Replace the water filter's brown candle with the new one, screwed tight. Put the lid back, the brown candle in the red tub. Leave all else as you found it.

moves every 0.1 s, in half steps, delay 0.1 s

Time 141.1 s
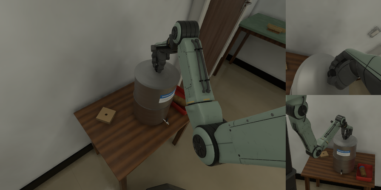C548 R525615400500600500477500597024t520534649i531576650m508577650r486552568e553593294

hold
R500500500498496501500
R500490500t500499500i500501500m500501500
R500478500t500496500i500505500m501505500r500499501
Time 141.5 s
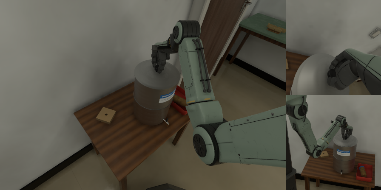C548 R525615399500600499475501597028t520532649i531578650m508579650r486552568e553593295

R499454498t500492499i499509499m500509499r500498505
R501436493t500491499i499510499m500510499r500497508
R507428471t500490500i500510500m500510500r500497508
R514432442t500491500i500510500m500510500r500499506
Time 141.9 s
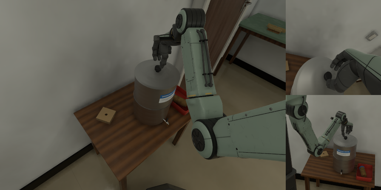C548 R525604398500600500475500597044t520524648i530587650m508588649r487549574e552592298

R521452417t500490500i500511500m500511500r500500504
R522472405t500491500i500509500r500500503
R520484411t500494500
R518488427
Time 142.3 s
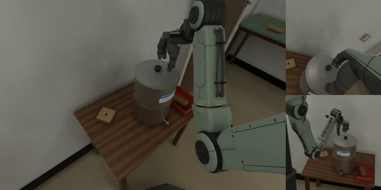C548 R530594378500600501475499597069t519512648i531600650m508600650r487548579e555595288

R513494451497500499500
R509498470
hold
R500500496
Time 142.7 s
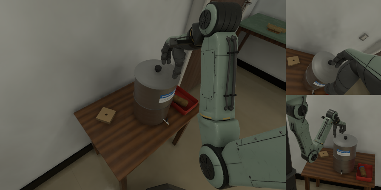C548 R532593370500600500475500597070t519512648i531600650m508601650r487548580e556597283

hold
R500500500
hold
hold
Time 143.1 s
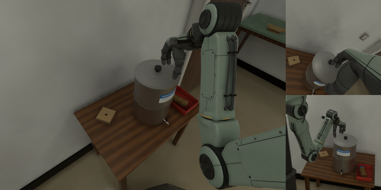C548 R532593370500600500475500597070t519512648i531600650m508601650r487548580e556597283

hold
hold
hold
hold
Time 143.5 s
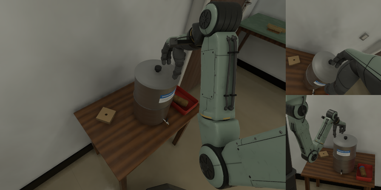C548 R532593370500600500475500597070t519512648i531600650m508601650r487548580e556597283

done
